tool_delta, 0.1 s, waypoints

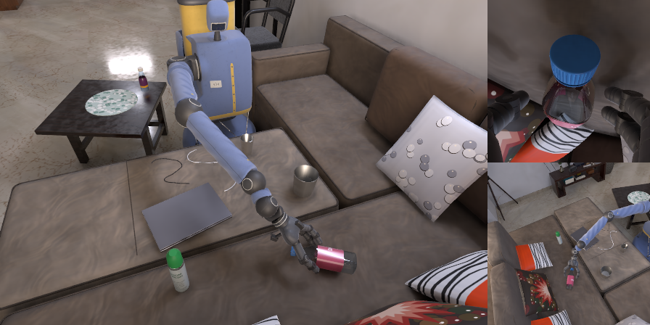R 274 972 563, 70 65 -30, 22 20 95, 103, tips 0 -67 177, 15 59 178, -15 59 178. Camera 1018, 1 68 73, 100 -1 0

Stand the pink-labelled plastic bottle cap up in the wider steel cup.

R499500501499500500487t500506500i500492500m500492500
